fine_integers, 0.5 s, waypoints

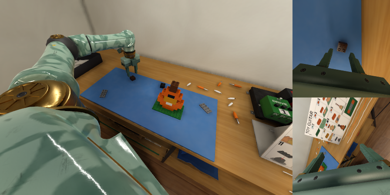R 386 -378 298, 64 19 -74, -36 -78 -51, 110. L 479 539 66, 0 -1 -100, 100 -5 0, 51. Base. Head 47 49. Camera 165 57 464, 44 48 -76, 74 -68 0
38554,-37771,29786,-25104,7407,-8393,11000,47851,53940,6612,22706,21594,-148,5052,0,0,0,8262,8555

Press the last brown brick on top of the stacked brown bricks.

38546,-37771,29774,-25109,7406,-8390,11000,48070,54595,5346,22802,21503,114,5052,-3,0,0,8258,8556
